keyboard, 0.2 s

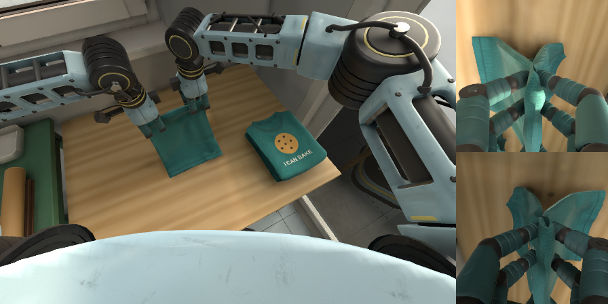R -105 408 385, -14 98 16, 49 21 -85, 2, tips 18 3 127, 19 21 129, -19 19 131, -19 1 129. L -212 412 308, -7 98 19, -49 -20 85, 1, tips 19 10 128, 19 -8 126, -19 -9 128, -19 11 128. Base. Camera 580, 0 88 47, 100 0 0

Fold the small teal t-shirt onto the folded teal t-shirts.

R> d5 r21 w3 i1 j1 x2 L> d5 r20 w3 i1 j1 x1
